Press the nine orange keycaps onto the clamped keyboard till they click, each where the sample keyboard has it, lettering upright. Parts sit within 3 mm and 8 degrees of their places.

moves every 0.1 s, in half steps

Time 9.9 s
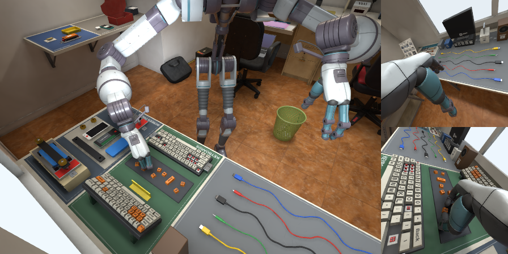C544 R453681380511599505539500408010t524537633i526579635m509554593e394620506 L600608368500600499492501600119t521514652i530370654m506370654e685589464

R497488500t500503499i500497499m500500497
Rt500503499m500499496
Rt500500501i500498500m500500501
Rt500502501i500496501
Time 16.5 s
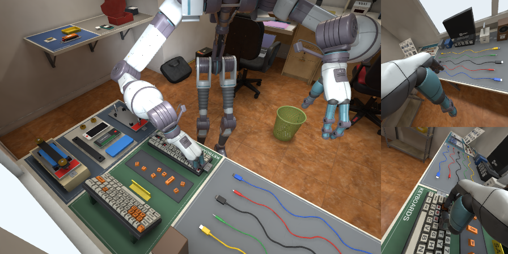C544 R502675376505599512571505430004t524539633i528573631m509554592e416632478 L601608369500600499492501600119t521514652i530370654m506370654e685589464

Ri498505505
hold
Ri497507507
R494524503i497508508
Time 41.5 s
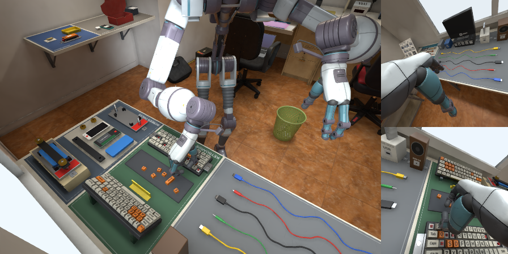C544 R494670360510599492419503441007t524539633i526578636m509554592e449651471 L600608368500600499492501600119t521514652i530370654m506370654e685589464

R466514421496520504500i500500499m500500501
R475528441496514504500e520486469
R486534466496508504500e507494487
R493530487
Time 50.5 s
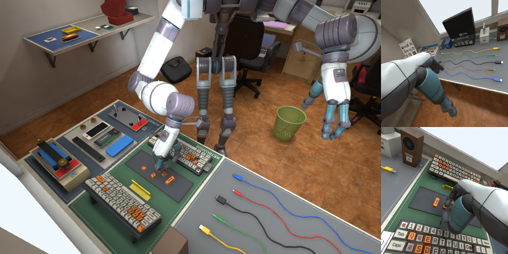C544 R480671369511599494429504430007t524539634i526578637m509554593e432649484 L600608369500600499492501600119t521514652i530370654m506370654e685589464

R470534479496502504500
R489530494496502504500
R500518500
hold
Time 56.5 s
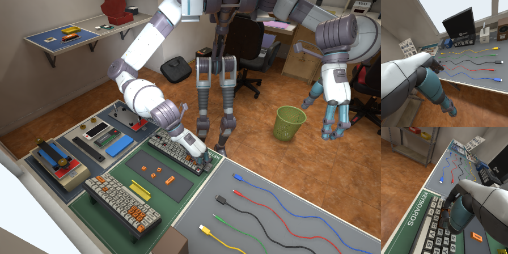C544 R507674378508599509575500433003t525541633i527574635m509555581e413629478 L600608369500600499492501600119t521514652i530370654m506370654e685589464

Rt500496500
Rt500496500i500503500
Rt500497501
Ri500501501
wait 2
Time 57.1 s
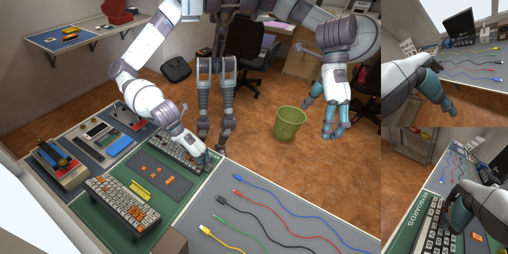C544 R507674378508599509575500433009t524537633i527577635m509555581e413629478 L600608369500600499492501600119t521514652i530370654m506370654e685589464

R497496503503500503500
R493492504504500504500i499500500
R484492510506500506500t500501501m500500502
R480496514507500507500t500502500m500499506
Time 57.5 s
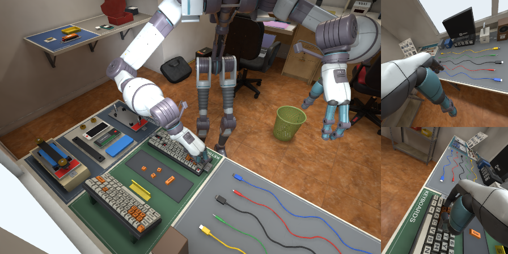C544 R504673380505599512575505434009t524537634i526577635m509555582e412628478 L600608368500600499492501600119t521514652i530370654m506370654e685589464

R484500513m500500507
R493504507m500500507
R497506503m500500506
R500506500t500501500
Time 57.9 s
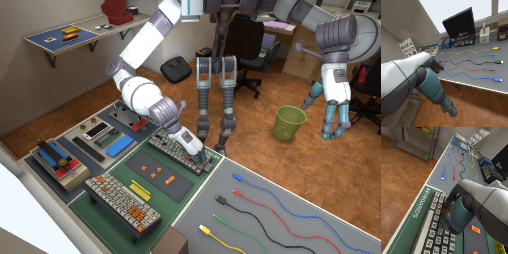C544 R503673382503599513574506434007t524538634i526577635m509555590e411627479 L600608369500600499492501600119t521514652i530370654m506370654e685589464

R500506500501506501500
R501504501501510501500
R501506501500512500500i500501501
R501508501500512500500
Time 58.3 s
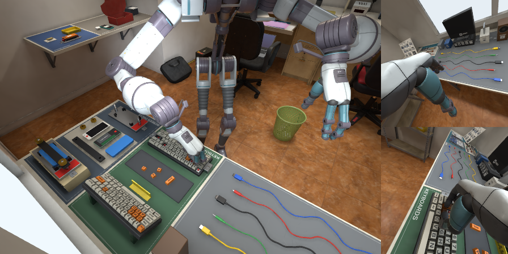C544 R503674382504599514570507429006t524539634i526576635m509555592e411627480 L600608369500600499492501600119t521514652i530370654m506370654e685589464

R501524501
R501538499
R500536500501502501500
R499534501i498505504
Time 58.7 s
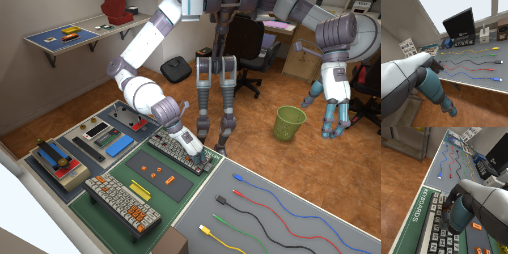C544 R503675382505599512567506426005t524539632i527574632m509555592e411628480 L600608369500600499492501600119t521514652i530370654m506370654e685589464

Ri498505505
Ri498506506
R497528500503498503500t500501502i498507506
R490500499503496503500i498508507
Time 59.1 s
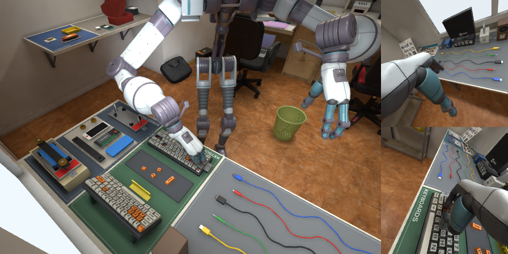C544 R503675382505599512568506427005t524539632i527574633m509555592e411628480 L600608369500600499492501600119t521514652i530370654m506370654e685590464

R476474493503494503500t500501502
R438470477500482500500i498507505
R400480467497468497500t500500499i500500499
R381492466497462497500i501496497m500500501
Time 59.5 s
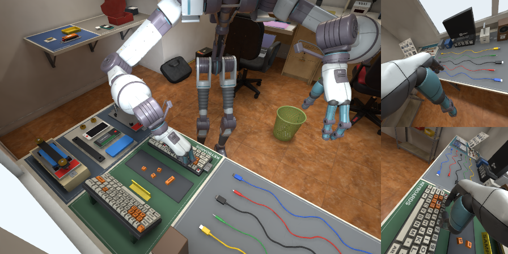C544 R487670377503599512580505440008t524540633i525581638m509555592e406622480 L600608368500600499492501600119t521514652i530370654m506370654e685589464

R383500464499464496500i501496497
R397512467499468496500
R417526473499472499500i500499499
R451534484499484499500
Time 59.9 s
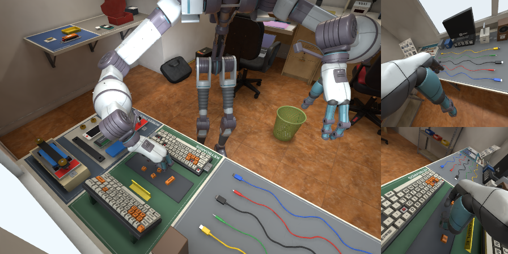C544 R467673370504599512591501459006t524540633i526578636m509555593e405618477 L600608368500600499492501600119t521514652i530370654m506370654e685589464

R480534494499494499500
R496522501499498499500
hold
hold
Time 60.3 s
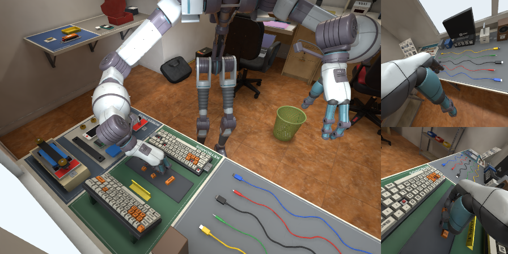C544 R466677370505599511592499461006t524540633i526578635m509555593e406620478 L600608369500600499492501600119t521514652i530370654m506370654e685589464

hold
hold
hold
R506508492
R510514487
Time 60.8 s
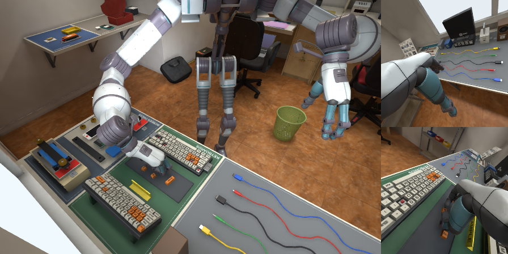C544 R466678369505599511592500460006t524540633i526578635m509555593e407620477 L600608369500600499492501600119t521514652i530370654m506370654e685589464

R510516490
R506512494
hold
hold
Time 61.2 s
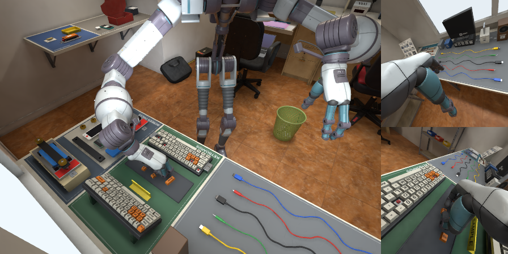C544 R468680368505599511592500460006t524540633i526578635m509555593e409622475 L600608368500600499492501600119t521514652i530370654m506370654e685589464

Rt500501501i500498500
Rt500504501i501495500
Rt500504500i501495500
Rt500504500i501495500
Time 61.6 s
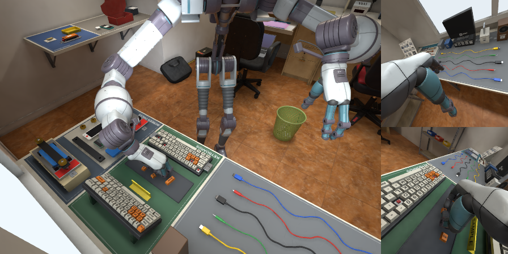C544 R468680368505599511592500460001t524543633i527573636m509555593e409622476 L600608368500600499492501600119t521514652i530370654m506370654e685589464

Rt500503500i500495500
Rt500500499i500499499
Rt500502498i500497498m500500497
Rm500499496
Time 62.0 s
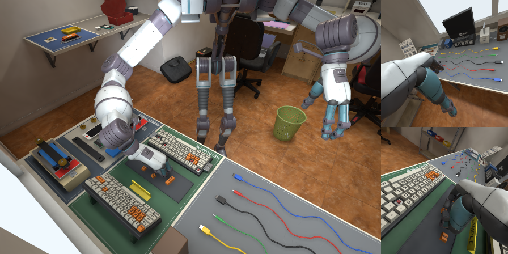C544 R468680368505599511592500460001t524542633i527572636m509555591e409622476 L600608369500600499492501600119t521514652i530370654m506370654e685589464

Rt501504498i501496498m500499496
Rm500500496
Rm500500496
Rm500500496
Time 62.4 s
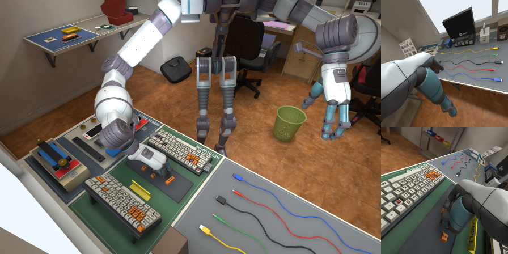C544 R468680368505599511592500460000t524542633i527572636m509554586e409622476 L600608369500600499492501600119t521514652i530370654m506370654e685589464

hold
R500496500m500500496
R500478503
R500460508500504500500
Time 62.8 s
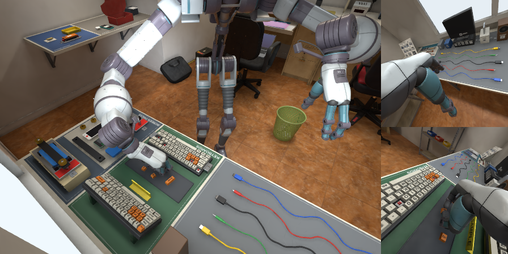C544 R468677368505599511592500460000t524542633i527572636m509554582e408621476 L600608368500600500492500600119t521514652i530370654m506370654e685589464

R503452537500514500500m500501499
R505458571500524500500
R505476596500530500500
R505492602499532499500e428450600
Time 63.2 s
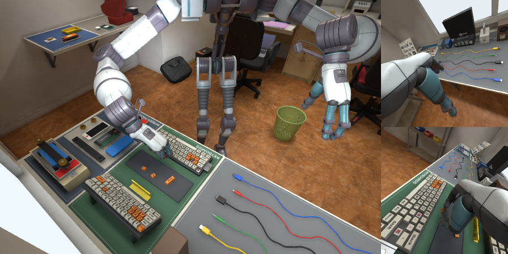C544 R468670381505599510584501446001t524542633i527572636m509555581e397615490 L600608368500600500492500600119t521514652i530370654m506370654e685589464

R507500595500530497500
R505502576501524499500
R505512548501516499500
R504516524501508499500
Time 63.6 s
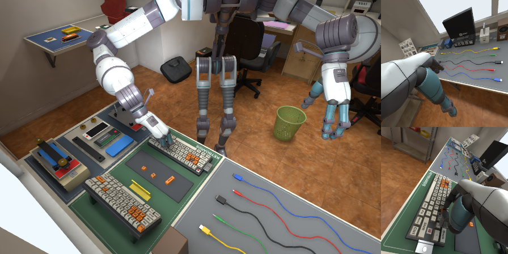C544 R470671398508599508572500431001t524542633i527572636m509555581e386605505 L600608369500600499492501600119t521514652i530370654m506370654e685589464

R501512510
hold
hold
hold
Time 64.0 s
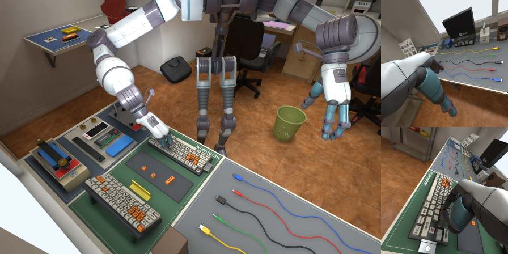C544 R470672399508599509572500431001t524542633i527572636m509555581e386605506 L600608368500600499492501600119t521514652i530370654m506370654e685589464

R500506500
R501510499
R500512500
R499510499
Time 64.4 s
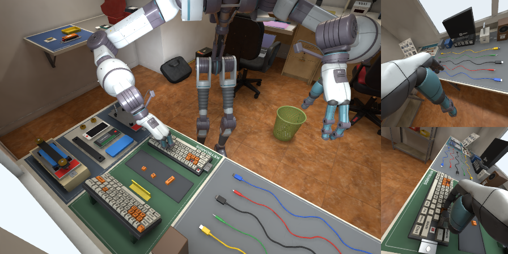C544 R470673399508599509572500431001t524542633i527572636m509555581e386606506 L600608368500600499492501600119t521514652i530370654m506370654e685589464

R500506500
R500504500499502499500t500503499i500497499
R500502500t500501500i500499500
R500502500500500500500t500499500i500501500
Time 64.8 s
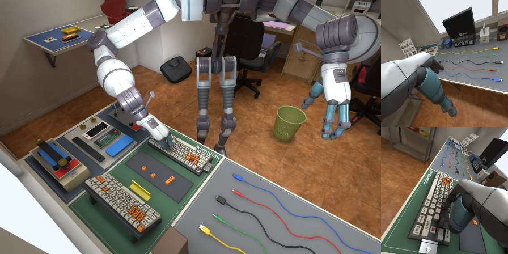C544 R470674399509599508572500430001t524542634i527572636m509555581e386606506 L600608369500600499492501600119t521514652i530370654m506370654e685589464

hold
Rt500498500i500502500
hold
Rt500496500i499504500
Rt500495500i499504500
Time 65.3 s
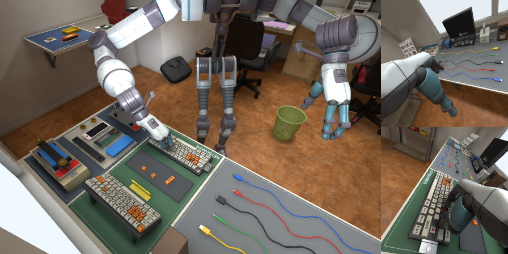C544 R470674399509599509572500431004t524540633i527574635m509555581e386606506 L600608369500600499492501600119t521514652i530370654m506370654e685589464

Ri499504500
Rt500497501i500503501
hold
Rt500500501m500499512
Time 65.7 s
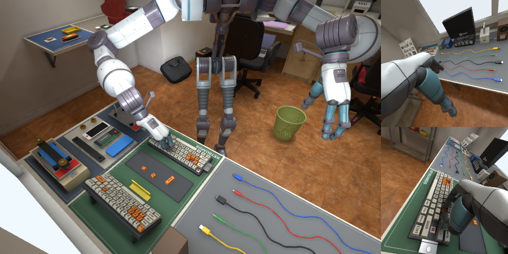C544 R470674399509599509572500431009t524537633i527578635m509555581e386606506 L600608369500600499492501600119t521514652i530370654m506370654e685589464

Rt500502500i500499500
Rt500504499i500496499m500500505
Rm500500496
R500500500m500499496
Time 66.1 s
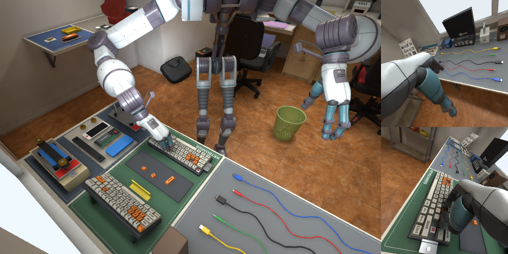C544 R470674399509599509572500431003t524541632i527574634m509554588e386606506 L600608368500600499492501600119t521514652i530370654m506370654e685589464

R497494503503500503500i500501500m500499500
R493490507504500504500t500498501i499504501m500500504
R486490514506500506500t500496501i499505501m499501505
R479496518507500507500
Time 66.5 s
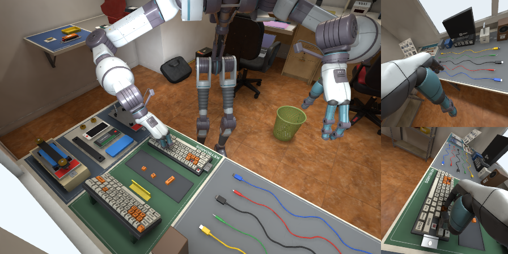C544 R468673401505599512572505431007t524539633i526578635m508554592e386604506 L600608368500600499492501600119t521514652i530370654m506370654e685589464

R483502514m500501502
R493506507
R497508503
R499512499
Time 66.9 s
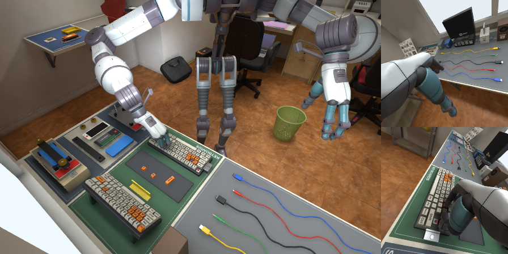C544 R466674403504599513572506431009t524537633i526579635m509554593e384602507 L600608369500600499492501600119t521514652i530370654m506370654e685589464

R501526499
R501538499
R499536501i499503503
R497534503503498503500i499504504
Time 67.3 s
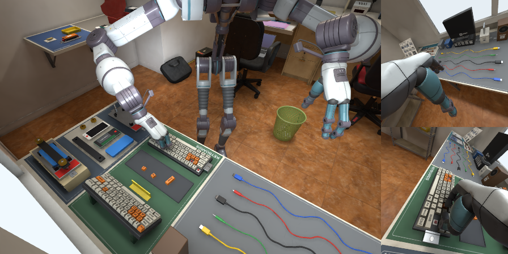C544 R467675402505599512572505430008t524538631i527576632m509554593e385604507 L601608369500600499492501600119t521514652i530370654m506370654e685589464

Rt500499502i499505505
Rt500499503
R497528503t500500502i499504505
R497502500503496503500i499504504
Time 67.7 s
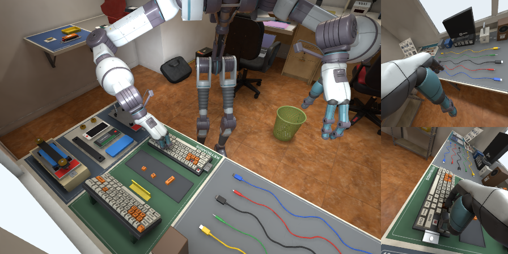C544 R466675402504599512572506431007t525538632i527577632m509554593e385604506 L601608369500600499492501600119t521514652i530370654m506370654e685589464

R497476492503488503500t499502501i499501503m500500498
R494472463501464501500t500503499i500499501m500499496
R493478436500438497500t500504499i500497499
R495492424500426497500t500500501i500500501m500500502
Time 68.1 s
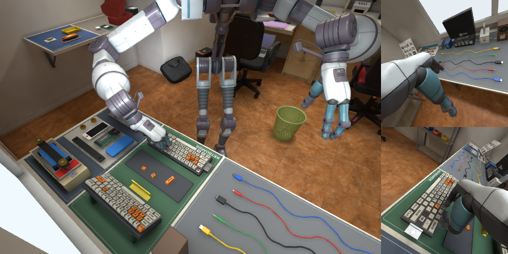C544 R465671395501599513587506452004t524540632i527577634m509554590e390608497 L600608369500600499492501600119t521514652i530370654m506370654e685589464

R495498418500422497500i500501501
R492500418501420496500
R493500419501420496500
R493500419501422499500
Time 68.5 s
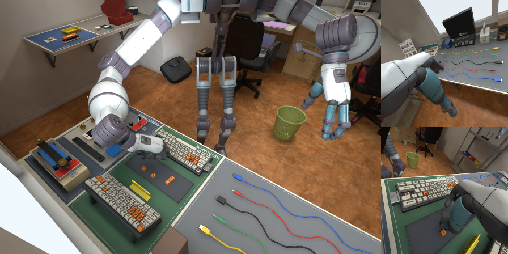C544 R463671378498599512600501509006t524539634i527577635m509554593e408616471 L600608368500600499492501600119t521514652i530370654m506370654e685589464

R493502422501422499500
R495512432501430501500
R497526443500444503500
R497532466500466503500
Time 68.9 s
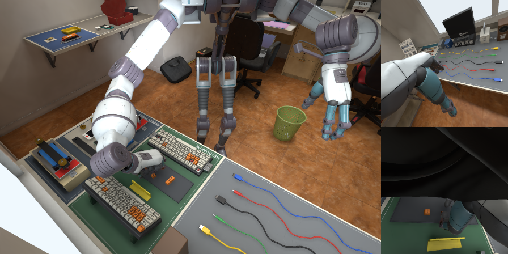C544 R461674363495599510583499556006t524539634i527578635m509554593e429612446 L600608368500600499492501600119t521514652i530370654m506370654e685589464

R499530487500486503500
R499520499499496504500
hold
hold
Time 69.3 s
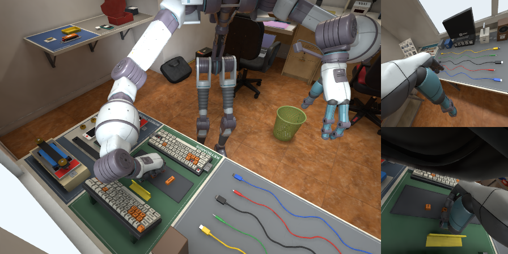C544 R461678361493599509579500561006t524539634i527578635m509554593e433611443 L600608369500600499492501600119t521514652i530370654m506370654e685589464

R500502500
hold
hold
R507506501500498500500
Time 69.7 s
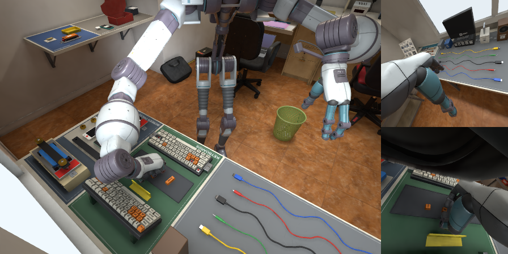C544 R461678361492599509579500561006t524539634i527578635m509554593e433611443 L600608368500600499492501600119t521514652i530370654m506370654e685589464

R513510504
R513512504
R506508503
hold
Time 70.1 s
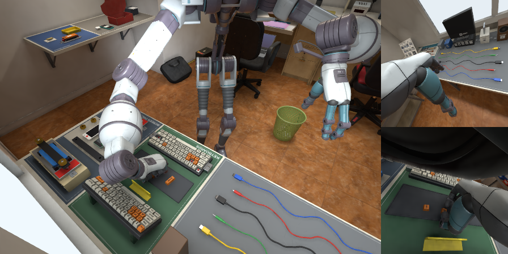C544 R463680362492599509579500562006t524539634i527578635m509554593e434613443 L600608368500600499492501600119t521514652i530370654m506370654e685589464

R500502500
Rt500502500i500498500
Rt500505500i500495500
Rt500505500
Rt500504500i501495500
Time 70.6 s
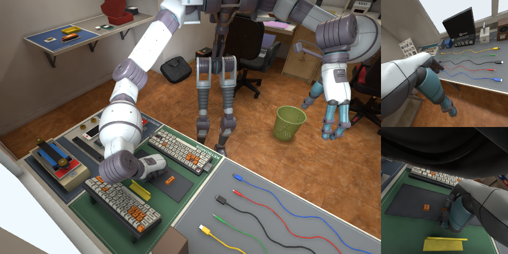C544 R463680362492599509579500562000t524543634i527574636m509554593e434613443 L600608368500600499492501600119t521514652i530370654m506370654e685589464

Rt500499499i500499499
Rt500501498i500497498m500500499
Rt500502498m500499496
hold
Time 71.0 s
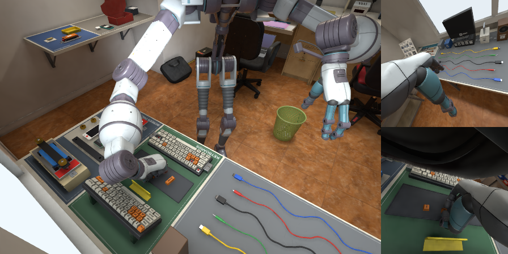C544 R463680362492599509579500562001t524542633i527573635m509554591e434613443 L600608368500600499492501600119t521514652i530370654m506370654e685589464

Rt500504499i500497499m500500496
Rm500500496
Rm500500496
R500496500i501496498m500500496
